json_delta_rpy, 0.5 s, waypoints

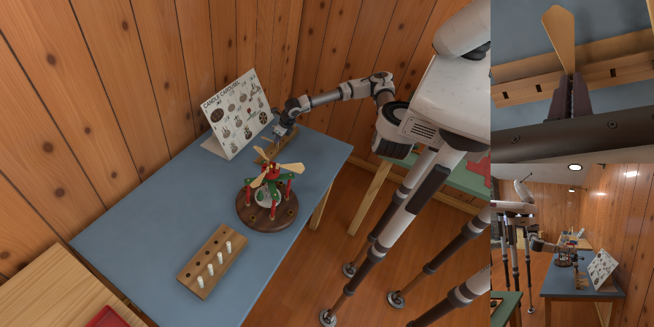R 708 -121 63, 26 1 -97, 0 -100 -1, 5. Base. Camera 228 832 990, 40 -57 -72, -81 -58 0

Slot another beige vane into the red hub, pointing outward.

{"arm": {"position": {"x": 0.9, "y": -0.1, "z": 34.5}, "grip": 0.00}}
